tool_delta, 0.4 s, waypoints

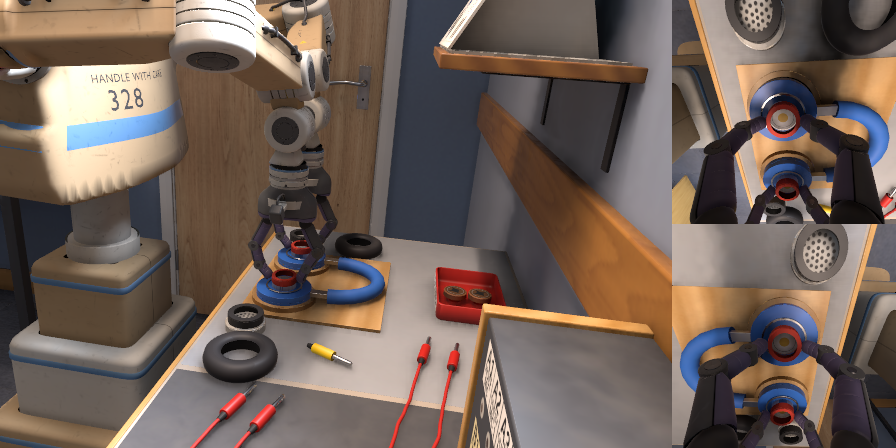R -59 372 787, 0 100 0, -99 0 17, 39, tips 0 -27 146, 0 28 146. L -38 372 920, 0 100 0, 99 0 -16, 38, tips 0 27 146, 0 -28 147. Base. Camera 419, 2 34 94, 100 -6 0

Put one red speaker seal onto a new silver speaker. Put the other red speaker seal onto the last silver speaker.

R500501506500500500508t500495500i500505500 L500500506500500500510t500507500i500494500
